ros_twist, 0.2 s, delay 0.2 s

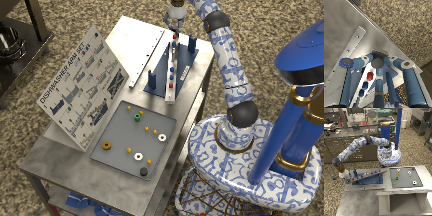R 478 -444 74, 0 0 -100, -98 -18 0, 23, tips 0 -21 146, 12 15 145, -14 13 145. Base. Camera 82 837 1360, 18 -53 -83, -93 -37 3

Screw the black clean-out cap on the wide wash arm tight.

twist: {linear: {x: 0.000, y: 0.000, z: 0.021}, angular: {x: 0.00, y: 0.00, z: 0.02}}
gripper: {position: 0.026}
thumb: {thumb_x: 0.000, thumb_y: 0.000, thumb_z: 0.000}
index: {index_x: 0.000, index_y: 0.000, index_z: 0.000}
middle: {middle_x: 0.000, middle_y: 0.000, middle_z: 0.000}
cmd_vel: {linear: {x: 0.000, y: 0.000}, angular: {z: 0.00}}
